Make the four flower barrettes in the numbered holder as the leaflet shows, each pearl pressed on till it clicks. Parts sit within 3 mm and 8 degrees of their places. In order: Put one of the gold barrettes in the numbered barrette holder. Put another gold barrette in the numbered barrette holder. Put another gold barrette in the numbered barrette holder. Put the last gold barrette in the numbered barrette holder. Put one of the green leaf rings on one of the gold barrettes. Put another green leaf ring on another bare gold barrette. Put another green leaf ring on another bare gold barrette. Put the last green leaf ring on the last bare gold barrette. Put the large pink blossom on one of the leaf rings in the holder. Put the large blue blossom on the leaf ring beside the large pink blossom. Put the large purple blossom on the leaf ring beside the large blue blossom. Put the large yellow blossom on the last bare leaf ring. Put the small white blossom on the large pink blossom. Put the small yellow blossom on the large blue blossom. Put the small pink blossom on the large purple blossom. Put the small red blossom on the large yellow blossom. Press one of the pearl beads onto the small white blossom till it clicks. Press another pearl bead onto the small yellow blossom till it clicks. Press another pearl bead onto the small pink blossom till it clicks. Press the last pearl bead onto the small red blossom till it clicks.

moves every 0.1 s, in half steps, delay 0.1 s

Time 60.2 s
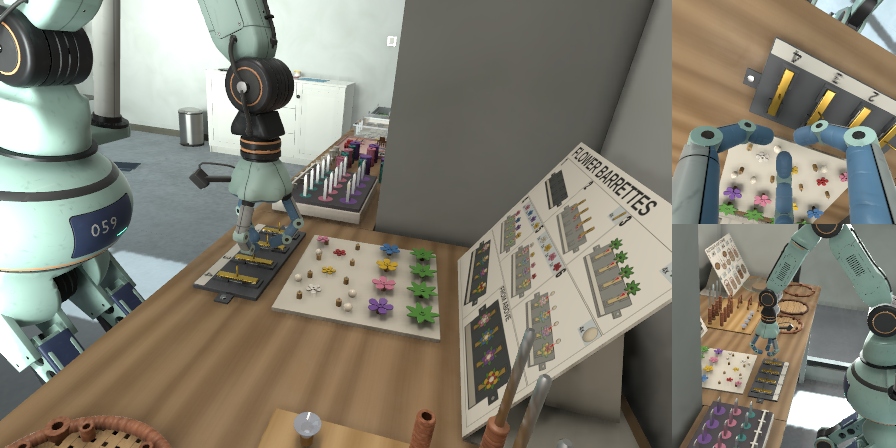C524 R477578401500600500536500593033t500475633i520512633m479512633e433441415

R620492542502536499500t500496500
R619494543502536499500
R620496542501536498500
R620502542501534498500
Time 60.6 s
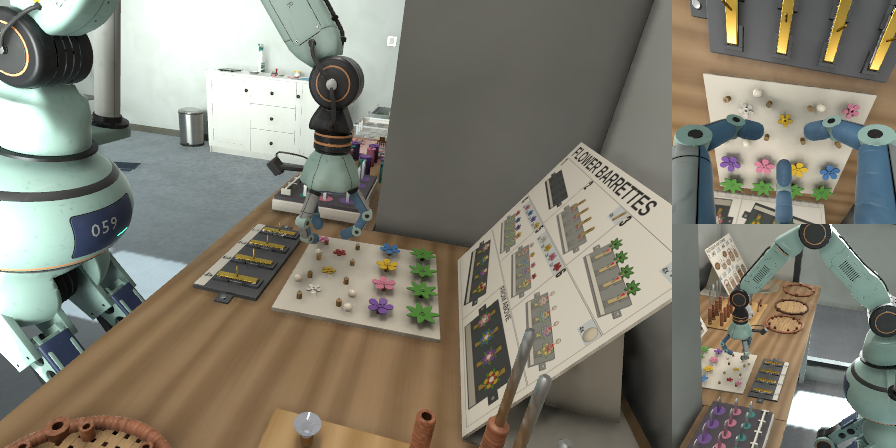C524 R503577410499600500560501580048t500468633i528516633m472516633e443449420

R620506542501534498500
R620510542501536498500
R618512541499536498500
R606516536499534498500
